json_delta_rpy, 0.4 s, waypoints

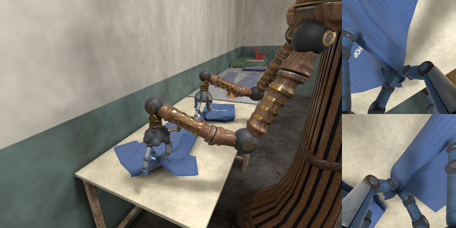R 607 -126 928, 5 5 -100, 99 -12 4, 0, tips 0 -12 176, 129 0 171, 0 7 173, -116 0 177. L 648 458 927, 4 -6 -100, -100 7 -4, 0, tips 0 10 175, 115 0 177, 0 -9 173, -116 0 177. Base. Camera 218 1127 1492, 42 -82 -39, -90 -44 -6

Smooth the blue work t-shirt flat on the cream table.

{"right": {"position": {"x": 23.1, "y": -1.8, "z": 30.1}, "rotation": {"roll": 0.7, "pitch": -1.5, "yaw": 0.6}, "thumb": {"thumb_x": 0.0, "thumb_y": 18.9, "thumb_z": -13.3}, "index": {"index_x": 0.2, "index_y": 0.0, "index_z": 0.1}, "middle": {"middle_x": 0.3, "middle_y": -22.9, "middle_z": -17.1}, "ring": {"ring_x": 0.2, "ring_y": 0.0, "ring_z": 0.1}}, "left": {"position": {"x": 13.5, "y": 0.1, "z": 18.0}, "rotation": {"roll": -1.1, "pitch": -1.5, "yaw": 0.0}, "thumb": {"thumb_x": 0.0, "thumb_y": -16.9, "thumb_z": -12.0}, "index": {"index_x": -0.1, "index_y": 0.0, "index_z": 0.1}, "middle": {"middle_x": 0.0, "middle_y": 25.0, "middle_z": -19.0}, "ring": {"ring_x": 0.1, "ring_y": 0.0, "ring_z": 0.1}}}
